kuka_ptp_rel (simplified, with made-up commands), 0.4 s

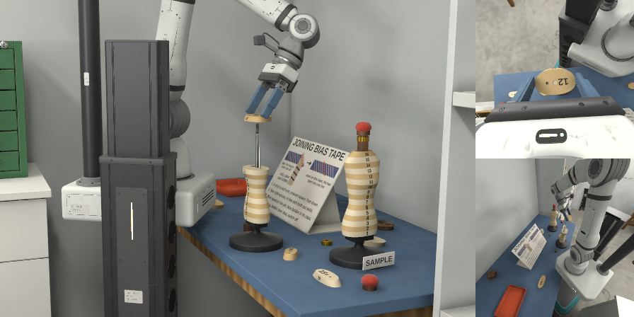R joints 104 4 119 -23 81 -38, -104 -285 337, -29 45 -85, 85 53 -1, 82. Torso joints 486. Base. Camera -1707 -550 495, 97 19 -17, 19 -98 1

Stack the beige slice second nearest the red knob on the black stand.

PTP_REL {A1 -2.06, A2 0.28, A3 2.75, A4 0.66, A5 -2.13, A6 2.79}
GRIP(71.6)
